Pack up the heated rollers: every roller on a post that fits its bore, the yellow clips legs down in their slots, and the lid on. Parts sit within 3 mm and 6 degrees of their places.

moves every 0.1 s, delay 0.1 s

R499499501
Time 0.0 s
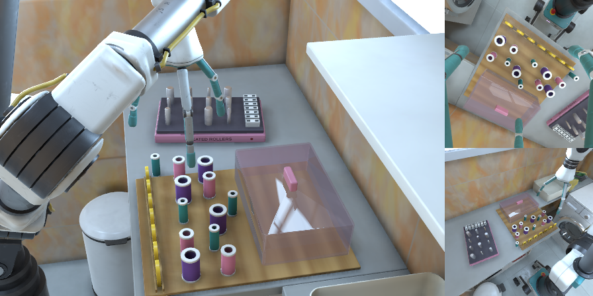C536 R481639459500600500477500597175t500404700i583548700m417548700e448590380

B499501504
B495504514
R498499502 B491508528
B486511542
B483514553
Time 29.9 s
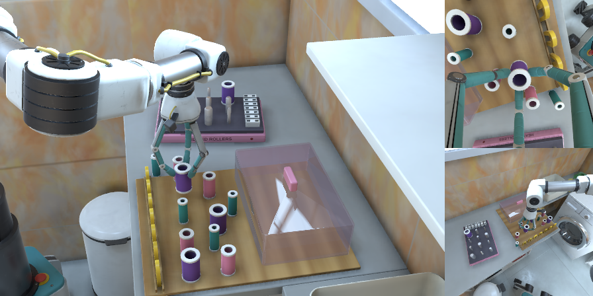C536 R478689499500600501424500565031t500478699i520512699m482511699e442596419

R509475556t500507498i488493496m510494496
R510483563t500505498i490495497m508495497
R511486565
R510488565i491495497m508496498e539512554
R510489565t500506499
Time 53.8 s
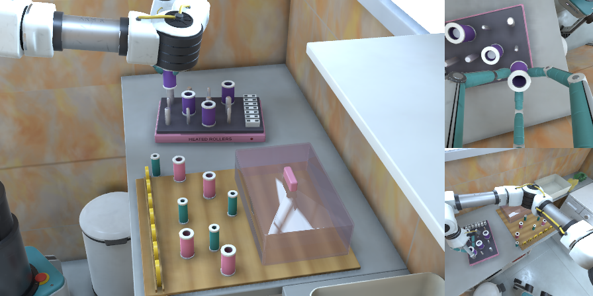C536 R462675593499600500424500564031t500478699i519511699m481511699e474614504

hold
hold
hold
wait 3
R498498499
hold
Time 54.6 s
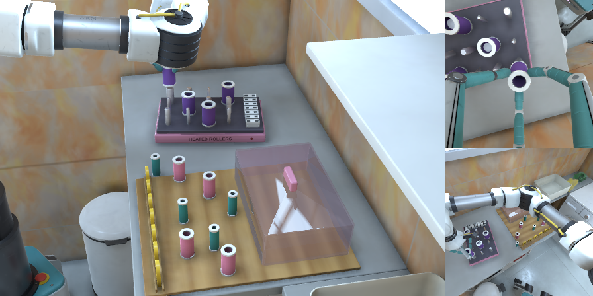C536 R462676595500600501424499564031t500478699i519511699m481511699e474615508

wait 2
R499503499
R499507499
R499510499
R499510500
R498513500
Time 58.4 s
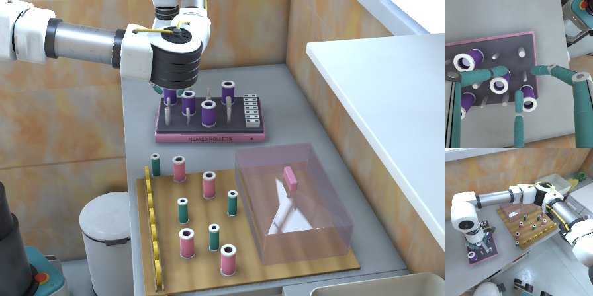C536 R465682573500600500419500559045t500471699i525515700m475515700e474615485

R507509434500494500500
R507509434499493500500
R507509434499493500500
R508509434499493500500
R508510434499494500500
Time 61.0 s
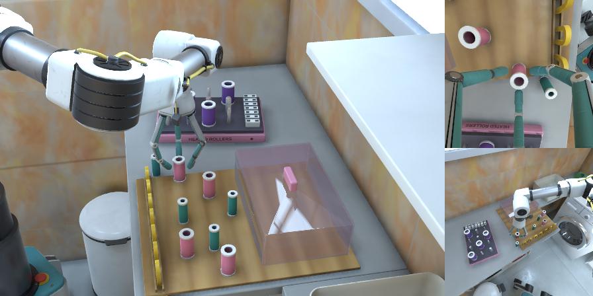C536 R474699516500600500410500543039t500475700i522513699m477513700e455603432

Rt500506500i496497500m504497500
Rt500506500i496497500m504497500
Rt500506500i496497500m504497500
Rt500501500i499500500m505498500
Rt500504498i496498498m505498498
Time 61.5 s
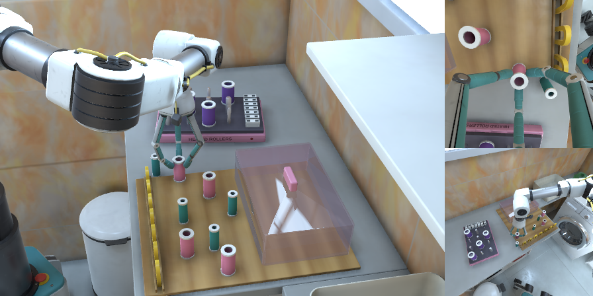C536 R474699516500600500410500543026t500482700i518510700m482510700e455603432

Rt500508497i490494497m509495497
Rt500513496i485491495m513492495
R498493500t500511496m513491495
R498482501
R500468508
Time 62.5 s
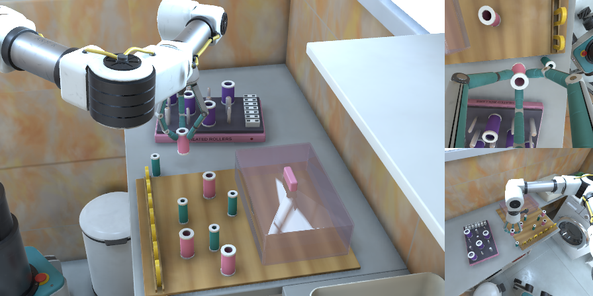C536 R476683527500600501410499543024t500483699i516510699m483510699e459605438

R514478562
R513479562
R513479562
R513479563
R514480563
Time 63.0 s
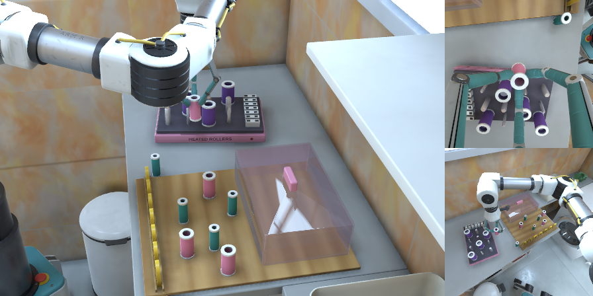C536 R483675553499600500410499543024t500483699i516510699m483510699e471610463

R514480563t500510497i487490495m513491495
R513485560500500499500
R511495554
R508506542
R505516525
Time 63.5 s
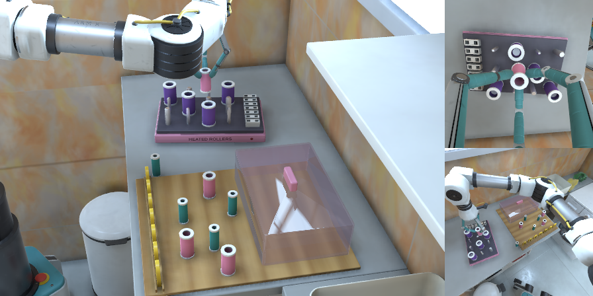C536 R489670577499600500410499543024t500483699i516509699m484510699e475610489

R502517511
R499512503
hold
hold
hold
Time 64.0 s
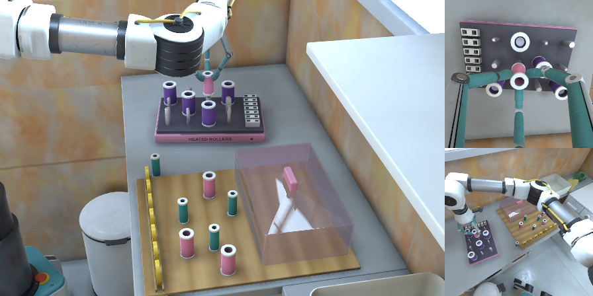C536 R490675582500600500410500543024t500483699i516509699m484510699e475612495

hold
R499503499t500510498m512490495
R498507499
R498509499
R498510500
R499512500
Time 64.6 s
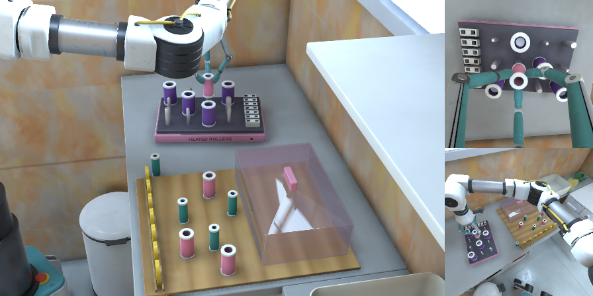C536 R490678582500600500410500543024t500482700i516509699m483509699e475613494

R499516500
R499522500
R500526500
R499525499
R499521499
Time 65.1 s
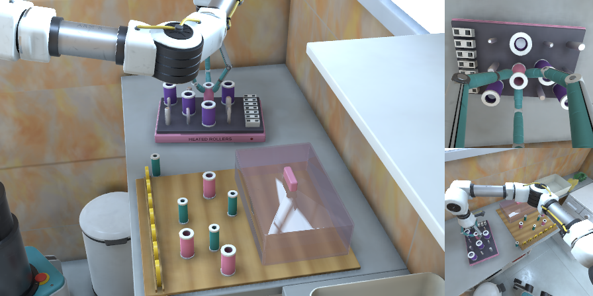C536 R490685582500600500410500543024t500482700i516509699m483509699e475616494

R499512500
R499506500t500512496i488490495m512492496
hold
hold
hold
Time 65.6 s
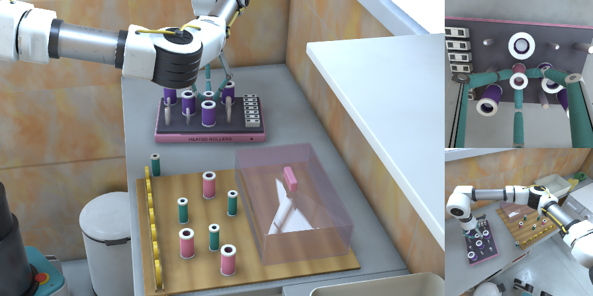C536 R490691582500600500410500543024t500483699i516509699m483509699e474619494

Rt500505499i494495498m506496498
Rt500499500i500500501m500499500
Ri501500500m499500500
Rt500498500i501501500m499501500
Rt500498500i502501499m498501500
Rt500497500m498501500
Rt500495500i504502500m496502500
Rm497502500
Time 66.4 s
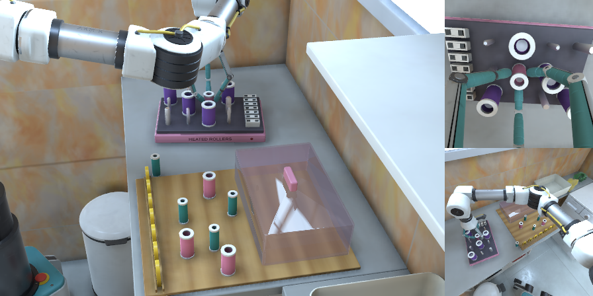C536 R490691582500600500410500543031t500478700i519511699m480511699e474619494

Rt500497500
hold
R498492500
R498480499
R499471489
R499467473
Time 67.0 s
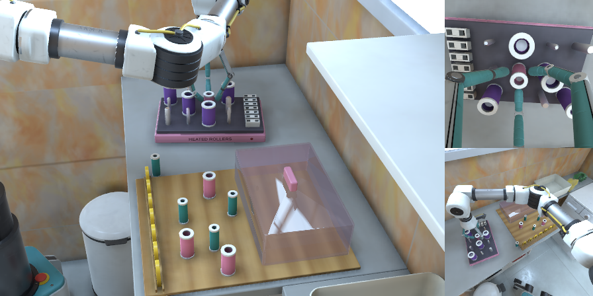C536 R490689581500600500410500543038t500475700i522512699m478513699e474618494

R500475456
R500487443
R500500435
R500507432e488491435
R500509432
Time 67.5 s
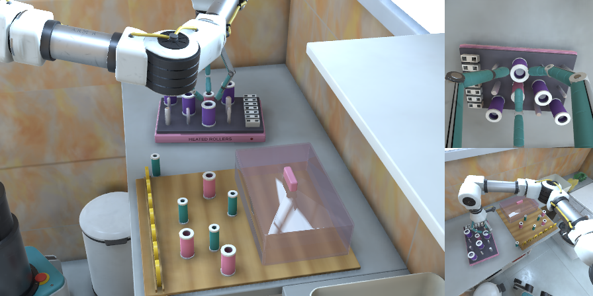C536 R491681565500600500410500543038t500475700i522512699m478513699e474614477

R499509432
R499509433
R499509432
R500509432
R500509432
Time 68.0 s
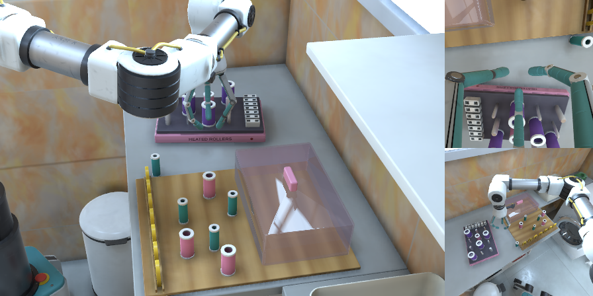C536 R491686536500600500410500543038t500475700i522512699m478513699e466609451

R500509433
R500509434
R499508441
R499506453
R499504468
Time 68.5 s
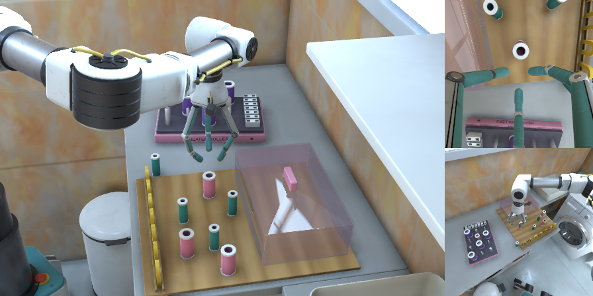C536 R492690509500600500410500543038t500475700i522512699m478513699e453601430

R499501483
hold
hold
hold
hold
R498507500t500497500i503502500m498502500
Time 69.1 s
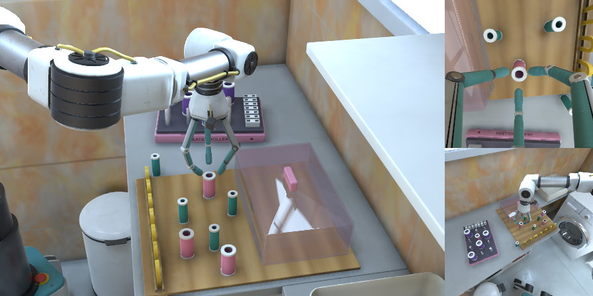C536 R492691501500600500410500543038t500475700i522512699m478513699e449598426

R498514500
R498520500m498501500
R499519500
R498513500
hold
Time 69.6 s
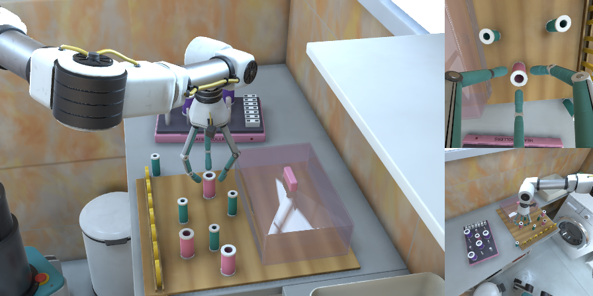C536 R492697501500600500410500543044t500472700i525514699m476514699e450599426

R499502500
R499500500
hold
hold
Rt500505500i496498500m504498500
hold
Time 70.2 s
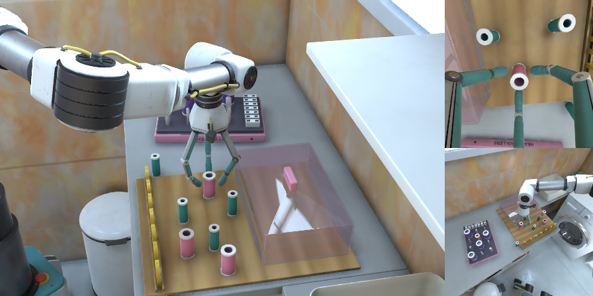C536 R492699501500600500410500543044t500472700i525514699m476514699e450599427

Rt500505500i496498500m504498500
Rt500505500i496498500m504498500
Rt500505500i496498500m504498500
Rt500505500i496498500m504498500
Rt500505500i496498500m504498500
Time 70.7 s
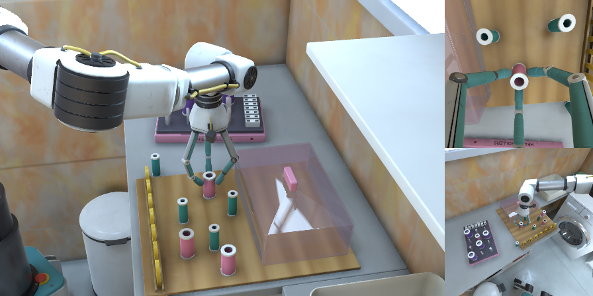C536 R492699501500600500410500543029t500480700i519511699m482511699e450599427

Rt500501500i496497500m504497500
Rt500504498i495497498m504497498
Rt500508497i490494496m510494496
Rt500512496i486492495m514493495
hold
R498492501
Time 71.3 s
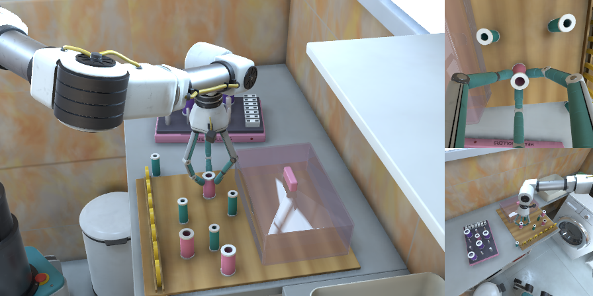C536 R492699501500600500410500543024t500483699i517510699m484509699e450599427

R498480502i486492495
R497467510
R494459524
R491460540
R489468554
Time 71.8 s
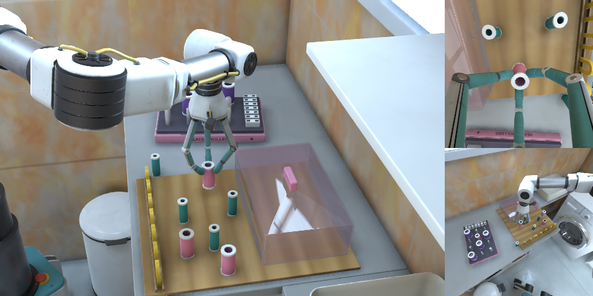C536 R492691503500600500410500543023t500483699i517510699m484509699e450599427

R489477562
R488482566e532519545
R487484568e532518552
R487483568e530515555
R486484568e527514556
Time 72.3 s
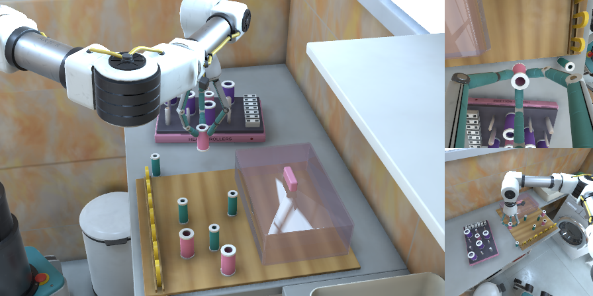C536 R488681528500600500410500543023t500483699i517510699m484509699e462606443

R487484568e524512558
R486484568e521510560
R486484568e518507562
R487484567
R487484567
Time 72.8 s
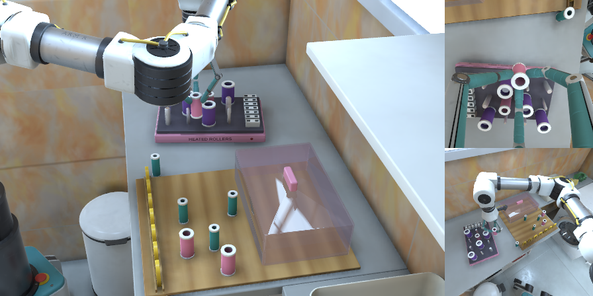C536 R483675556500600500410500543023t500483699i517510699m484509699e472611468

R487484567
R486484567
R487489565
R488497560
R490508546
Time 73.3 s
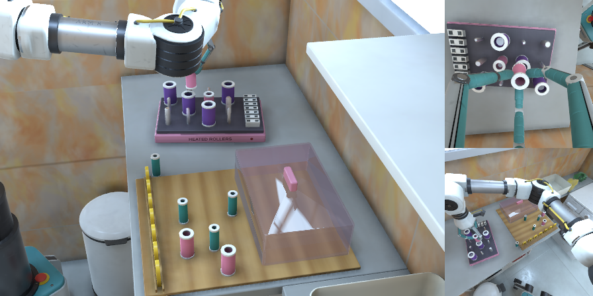C536 R478670583500600500410500543023t500483699i517510699m484509699e475612496

R493518528
R496519512
R498513503
hold
hold
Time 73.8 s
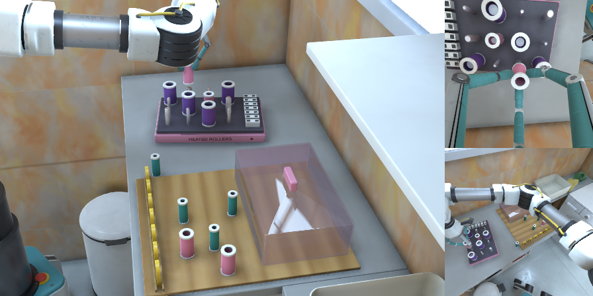C536 R476675595500600500410500543023t500483699i517510699m484509699e474614507

hold
hold
R499503500
R499507500t500509497m514494495
R499510500
R499510500
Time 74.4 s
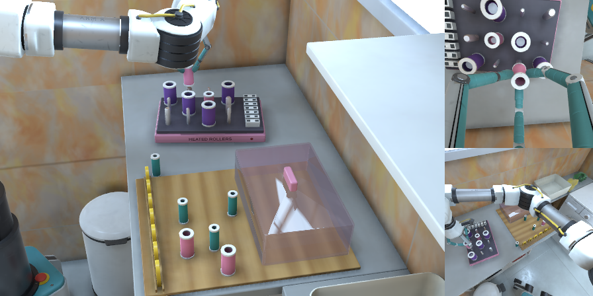C536 R476677595500600500410500543023t500483699i517510699m484510699e474615507

R499513500
R499516500
R499522500
R499525500
R499525500
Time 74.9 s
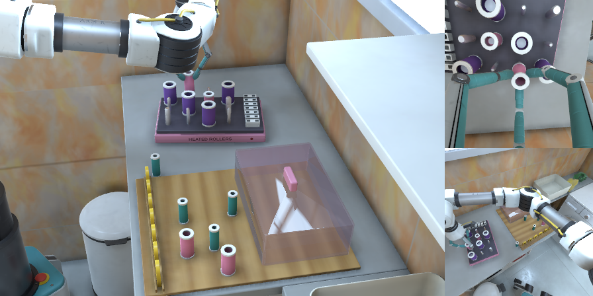C536 R476683595500600500410500543023t500484699i517510699m485510699e473617507

R499521500
R499513500
hold
hold
hold
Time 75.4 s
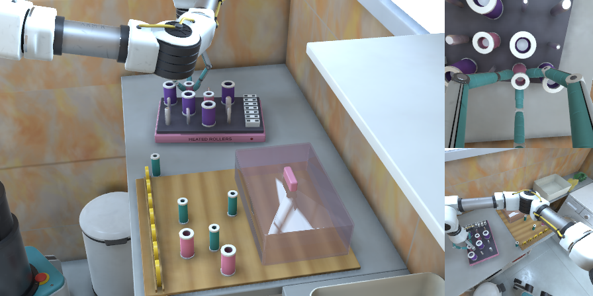C536 R476691596500600500410500543023t500484699i517510699m485510699e473621507

hold
Rt500504499i492496497m507496498
Rt500501500i500500501m500500501
Rt500499500i501500500m499501500
Rt500498500i501501500m499501500
Ri501501499m498501499
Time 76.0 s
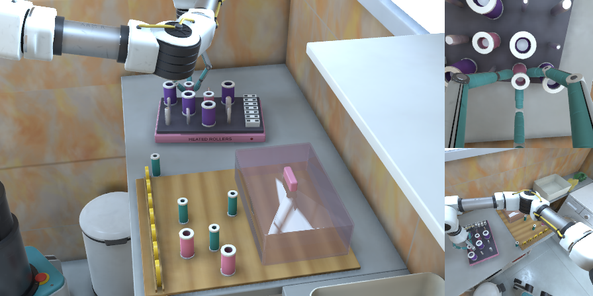C536 R476691596500600500410500543027t500482699i518511700m483511700e473621507

Rt500497500i502501500m498501500
Rt500495500i504502500m496502500
Rt500495500i503501500
Rt500496500m497501500
hold
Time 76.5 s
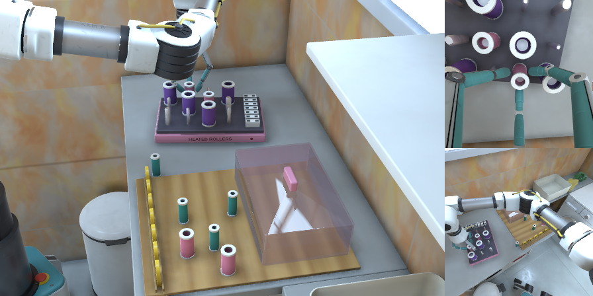C536 R476691596500600500410500543037t500476699i522512699m479513699e473621507

R498492499
R498480498
R499469489
R500466472
R500472454
R501485440
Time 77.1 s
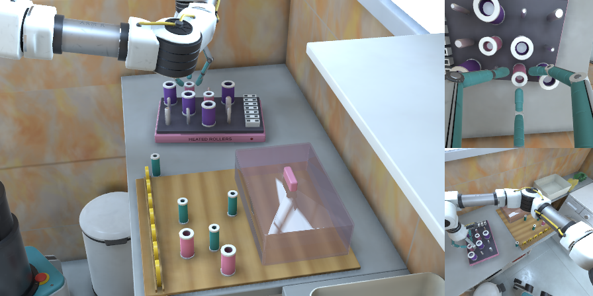C536 R476684592500600500410500543038t500475699i522512699m478513699e474618503

R501496433
R501503430
R500504430
R500505430
R500504430
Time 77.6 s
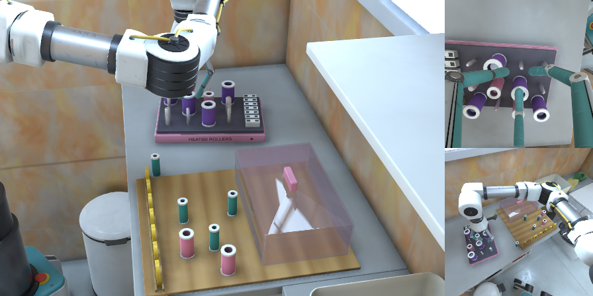C536 R478681566500600501410500543038t500475699i522512699m478513699e473615477

R500505430
R501505429
R501505429
R501505429
R500505430
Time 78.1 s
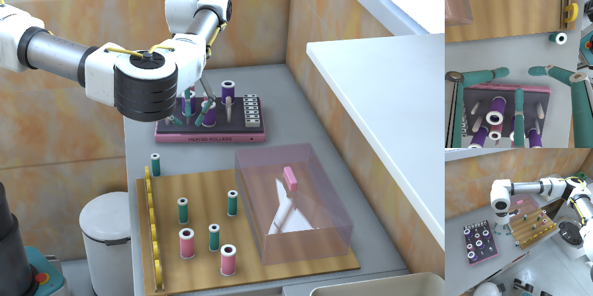C536 R479684537500600501410500543038t500475699i522512699m478513699e465610449

R500505430
R500505430
R501505429e455470451
R501504429e453470456
R501504430
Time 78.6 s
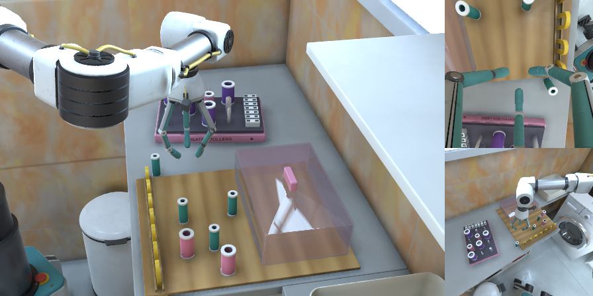C536 R480687508500600500410500543038t500475699i522512699m478513699e449597426

R501505430
R501505430
R501505429
R501505430e458480479
R501504431e461484482
